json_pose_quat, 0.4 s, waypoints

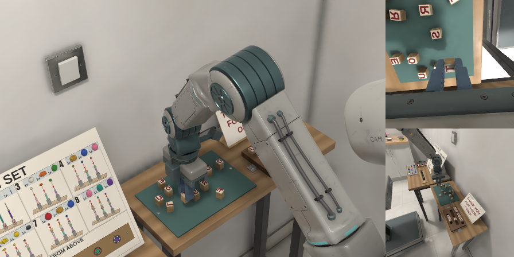R 570 -40 67, 0 0 -100, -100 5 0, 16. Base. Camera -171 533 1056, 59 -48 -64, -65 -76 -3
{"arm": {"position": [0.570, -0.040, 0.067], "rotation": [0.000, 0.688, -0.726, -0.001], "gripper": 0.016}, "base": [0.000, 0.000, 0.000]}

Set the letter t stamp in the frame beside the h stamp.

{"arm": {"position": [0.586, -0.203, 0.068], "rotation": [0.000, 0.691, -0.723, -0.001], "gripper": 0.000}}
